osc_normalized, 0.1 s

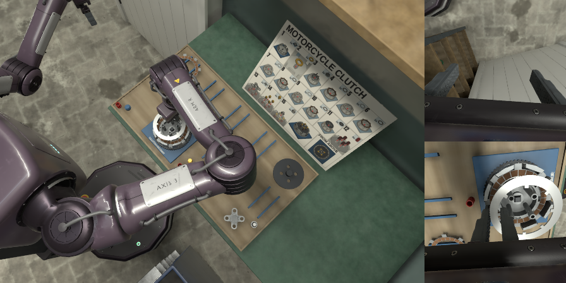R 435 -130 108, 0 0 -100, -98 18 0, 15. L 545 370 127, 0 1 -100, 50 87 0, 110. Base. Camera 221 -412 1056, 21 15 -97, 60 -80 1

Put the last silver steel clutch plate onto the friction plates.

[0.000, -0.001, -0.012, 0.000, 0.000, 0.000, 1.00, 0.000, 0.000, 0.000, 0.000, 0.000, 0.000, -1.00, 0.000, 0.000, 0.000]
